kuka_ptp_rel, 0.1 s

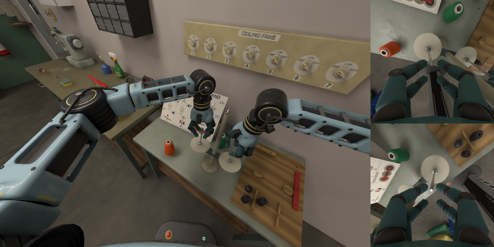R joints 92 58 -88 125 -89 85 52, 399 -161 259, 6 10 -99, -96 -26 -9, 15, tips 19 -15 131, 19 16 131, -19 16 131, -19 -17 131. L joints 91 10 -88 79 -85 89 -36, 470 -39 259, -7 -10 -99, -25 -96 11, 18, tips 19 17 131, 19 -17 131, -19 -17 131, -19 17 131. Torso joints 701. Base. Camera 133 5 672, 68 6 -74, 8 -100 0

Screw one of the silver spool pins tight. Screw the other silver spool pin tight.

R: PTP_REL {A1 -0.19, A2 0.91, A3 0.21, A4 0.82, A5 0.00, A6 0.05, A7 -12.24}
R: GRIP(14.9)
L: PTP_REL {A1 0.25, A2 -0.81, A3 -0.22, A4 -0.95, A5 0.33, A6 -0.16, A7 12.20}
L: GRIP(17.2)
